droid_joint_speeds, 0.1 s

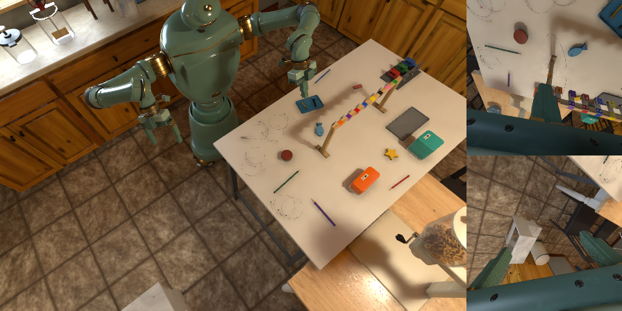R joints 135 70 -89 111 -126 115 -134, 511 -362 310, 48 -1 -87, 61 73 33, 110. L joints 135 38 -99 89 129 -105 93, 605 214 304, 41 2 -91, -16 99 -5, 0. Torso joints 232. Base. Camera 1116 -352 1153, -43 18 -88, 49 87 -6

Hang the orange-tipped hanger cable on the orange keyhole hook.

[0.00, 0.00, 0.00, 0.00, 0.00, 0.00, 0.00, 0.00, -0.19, 0.14, 0.29, 0.14, -0.09, -0.21, -1.37, 0.99, 0.000, 0.000, 0.000, 0.00]
